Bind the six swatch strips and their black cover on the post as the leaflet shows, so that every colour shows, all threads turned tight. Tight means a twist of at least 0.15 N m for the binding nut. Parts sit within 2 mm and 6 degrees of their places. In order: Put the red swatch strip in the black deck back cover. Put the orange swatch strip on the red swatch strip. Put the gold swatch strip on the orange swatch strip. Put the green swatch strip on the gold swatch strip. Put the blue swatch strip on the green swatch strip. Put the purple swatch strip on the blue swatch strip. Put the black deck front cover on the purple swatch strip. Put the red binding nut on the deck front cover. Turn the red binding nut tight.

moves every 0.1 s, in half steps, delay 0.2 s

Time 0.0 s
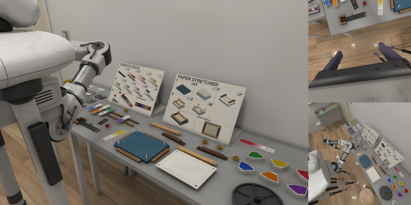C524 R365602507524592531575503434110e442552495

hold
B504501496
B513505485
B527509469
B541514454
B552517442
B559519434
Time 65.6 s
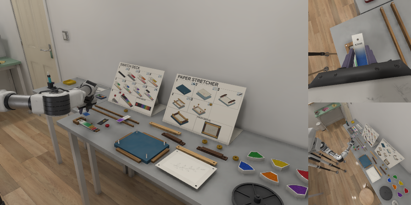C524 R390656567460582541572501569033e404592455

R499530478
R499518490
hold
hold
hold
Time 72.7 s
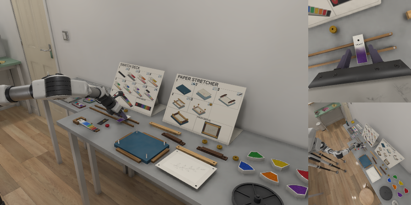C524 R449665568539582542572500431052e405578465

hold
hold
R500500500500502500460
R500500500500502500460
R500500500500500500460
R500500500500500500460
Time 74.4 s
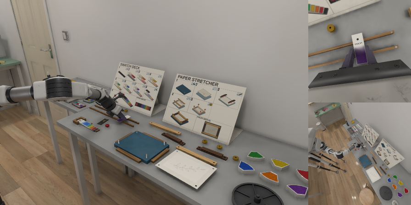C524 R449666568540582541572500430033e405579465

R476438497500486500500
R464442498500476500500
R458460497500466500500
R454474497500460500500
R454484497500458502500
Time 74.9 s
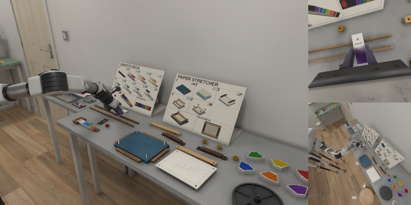C524 R442653567533582547582500442033e402570459

R452488497500458502500
R450492497500458502500
R450494497500458500500
R450496497502458500500
R450500495500458500500
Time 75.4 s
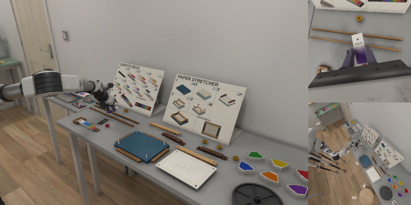C524 R430650566514582555597500475033e401572452

R450500495500458500500
R450500495500458500500
R450500495500458500500
R450502495500458502500
R450502495500458502500
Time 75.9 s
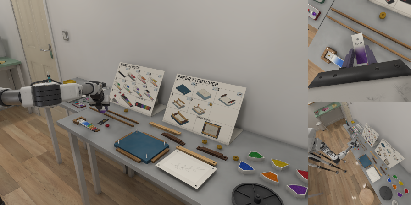C524 R418650565496582557600500508033e401581447

R450504495500458500500
R450506495500458500500
R450510495500458500500
R451514493500458500500
R453516493498458500500
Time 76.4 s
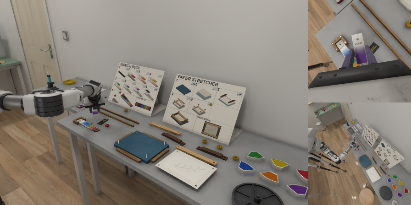C524 R406651564475582551590500543033e401589447

R455520493498460500500
R454532495500464500500
R452542495500470500500
R462540494500480500500
R476530495
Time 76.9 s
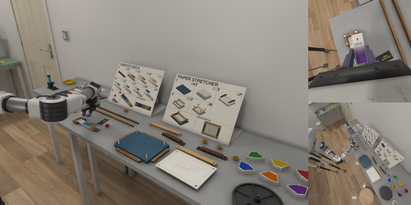C524 R392658562459583539569500573033e403596451

R490518499
R496508500
hold
hold
hold
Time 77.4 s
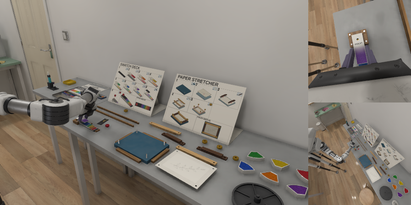C524 R389663562457583537566500575033e403598452

hold
R500502500
R500504500
R500506500
R500506500
R500506500
R500508500
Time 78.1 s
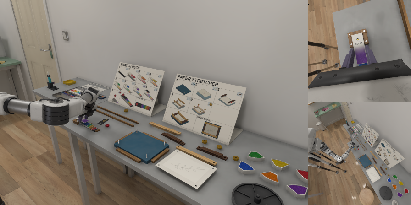C524 R389664562458583537566500575033e403599452

R500510500
R500510500
R500508500
hold
hold
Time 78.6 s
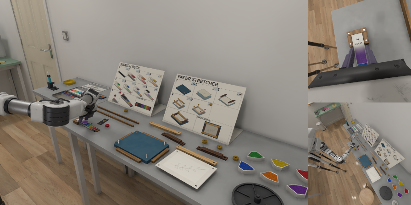C524 R389666562458583537566500575033e403600452

hold
R500500500500500500513
hold
hold
hold
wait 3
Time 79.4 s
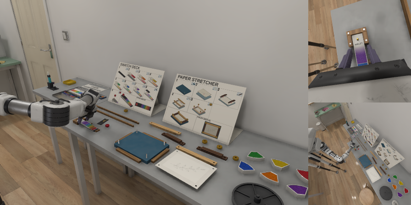C524 R389666562458583537566500575046e403600452

hold
R502488500500500500506
R504474500500502500500
R510460503500510500500
R514454507500520500500
R520460507500532500500
R520472507500538500500
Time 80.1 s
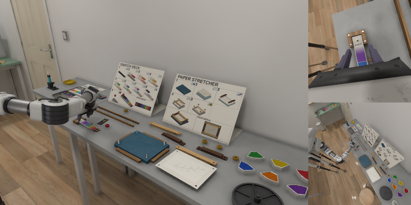C524 R391659562460583540571500570052e403596451

R523482509500540500500
R525486511500540502500
R527490510502542502500
R529492508502542500500e493456490
R529494508500542500500
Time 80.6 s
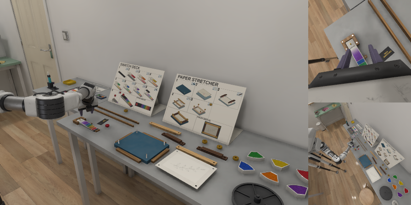C524 R397654565475582551591501542052e401588447

R529496508500542500500
R529498510500540500500
R529502508500540500500
R529502508500542500500
R529502508500542500500e499460522
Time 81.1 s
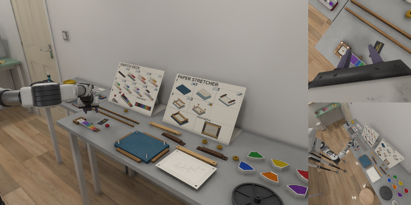C524 R405653567497582557600501504052e400576448

R529504508500542498500e503478520
R529506508500542498500e505494518
R527508508500542500500
R529510508500542500500
R533518510502538500500
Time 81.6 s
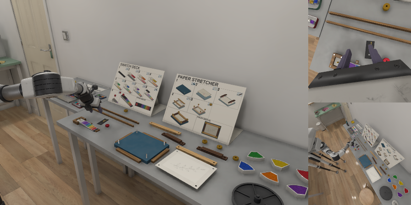C524 R412655569518582554595500468052e401571454

R535528510502532500500
R528530506500520500500
R518526505
R510516501
hold
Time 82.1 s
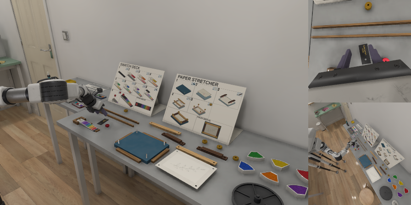C524 R419661571528582550587500451052e404579457

hold
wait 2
R502504500
R504510500
R506518498
R506526496
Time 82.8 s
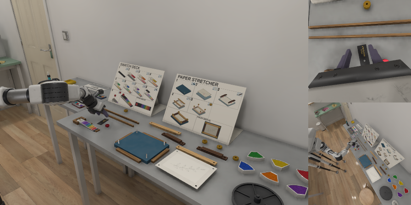C524 R419662571528582551587500451052e404581457

R504530496498500500500
R504530498e503514510
R502522500
R500516500
hold
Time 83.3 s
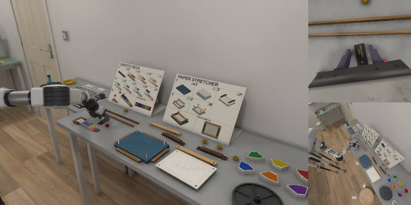C524 R420669570528582550587500451052e404584458

hold
R500502500500500500460
R500502500500500502460
R500502500500500502460
hold
hold
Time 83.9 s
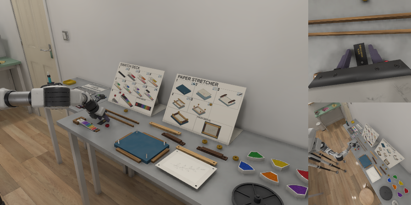C524 R420669570528582550587500451052e404585458

hold
hold
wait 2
R496502502500500500460
hold
hold
